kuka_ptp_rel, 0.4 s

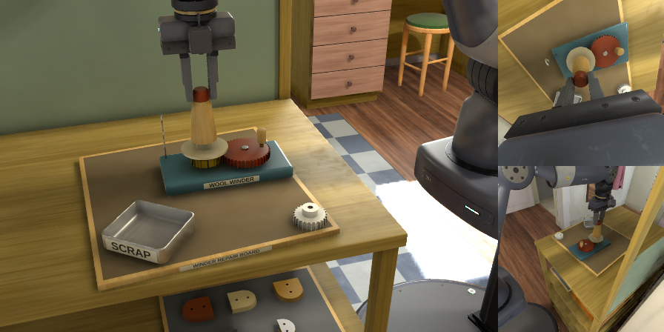R joints 13 41 53 0 85 -92, 598 -121 168, 0 0 -100, -98 19 0, 27. Torso joints 458. Base. Camera 846 663 499, -34 -80 -50, -92 40 -2

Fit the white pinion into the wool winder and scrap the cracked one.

PTP_REL {A1 -0.02, A2 -0.04, A3 -0.11, A4 -0.05, A5 0.44, A6 -47.97}
GRIP(0.1)
